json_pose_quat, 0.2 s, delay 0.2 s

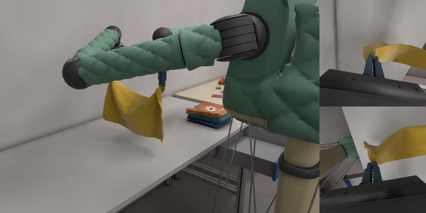R 505 71 1147, 0 0 -100, 100 0 0, 4. L 826 71 1143, -1 -1 -100, -100 0 1, 4. Base. Camera -353 1113 1473, 61 -73 -31, -77 -64 0
{"right": {"position": [0.505, 0.071, 1.147], "rotation": [0.001, 0.706, 0.708, 0.001], "gripper": 0.004}, "left": {"position": [0.826, 0.071, 1.143], "rotation": [0.006, 0.707, -0.707, 0.001], "gripper": 0.004}, "base": [0.000, 0.000, 0.000]}

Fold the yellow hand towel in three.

{"right": {"rotation": [0.001, 0.707, 0.707, 0.001]}, "left": {"rotation": [0.006, 0.708, -0.706, 0.001]}}
